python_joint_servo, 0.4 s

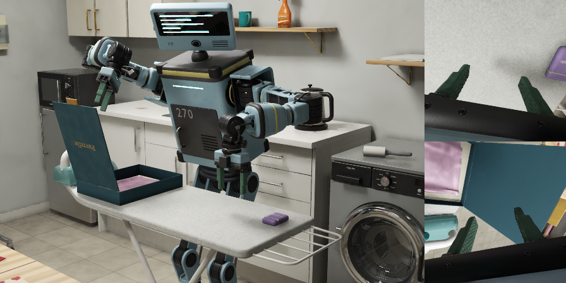R joints 129 21 -91 96 -98 80 -46, 546 -30 1213, 55 12 -83, 68 51 52, 62. L joints 92 79 -82 103 86 -86 25, 415 474 969, -1 0 -100, -1 100 0, 83. Torso joints 482. Base. Camera 1825 1673 1516, -72 -66 -21, -67 74 -1
right.servo_j([2.252, 0.363, -1.595, 1.668, -1.716, 1.388, -0.799])
right.gripper.move(0.062)
left.servo_j([1.606, 1.372, -1.432, 1.796, 1.503, -1.493, 0.430])
left.gripper.move(0.083)
torso.move(0.482)
base.move(0.000, 0.000, 0.000)

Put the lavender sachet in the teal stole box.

right.servo_j([2.269, 0.243, -1.592, 1.456, -1.805, 1.383, -0.591])
right.gripper.move(0.067)
left.servo_j([1.550, 1.485, -1.417, 1.639, 1.525, -1.435, 0.162])
left.gripper.move(0.087)
